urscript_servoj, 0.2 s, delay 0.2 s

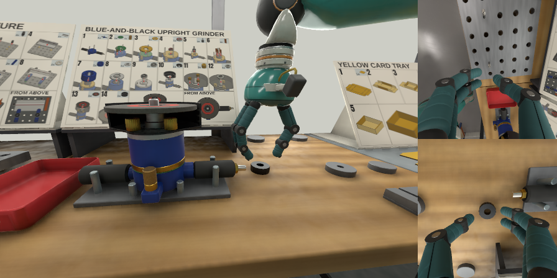R joints 105 65 -74 114 94 -85 -18, 459 -146 46, -1 3 -100, 0 100 3, 47, tips 0 -32 146, 12 31 147, -12 32 146. L joints 114 118 -74 113 -69 98 14, 372 452 195, 0 0 -100, 98 -17 0, 19, tips 0 19 145, 12 -18 146, -12 -18 147. Torso joints 395. Base. Head -6 16. Camera 190 -10 148, 96 -10 -27, -11 -99 0
servoj([1.8278, 1.1419, -1.2829, 1.9966, 1.6357, -1.4819, -0.3092]) # right
rq_move(161) # right
set_thumb([0.000, -0.032, 0.146]) # right
set_index([0.012, 0.031, 0.147]) # right
set_middle([-0.012, 0.032, 0.146]) # right
servoj([1.9848, 2.0573, -1.2871, 1.9755, -1.2019, 1.7182, 0.2365]) # left
rq_move(216) # left
set_thumb([0.000, 0.019, 0.145]) # left
set_index([0.012, -0.018, 0.146]) # left
set_middle([-0.012, -0.018, 0.147]) # left
set_torso([0.395])
set_base([0.000, 0.000, 0.0000])
set_head([-0.1072, 0.2759])

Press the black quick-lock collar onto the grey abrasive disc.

servoj([1.7790, 1.1278, -1.3039, 1.9959, 1.5808, -1.4441, -0.3069]) # right
rq_move(160) # right
set_thumb([0.000, -0.033, 0.146]) # right
set_thumb([0.000, 0.020, 0.145]) # left
set_index([0.012, -0.019, 0.146]) # left
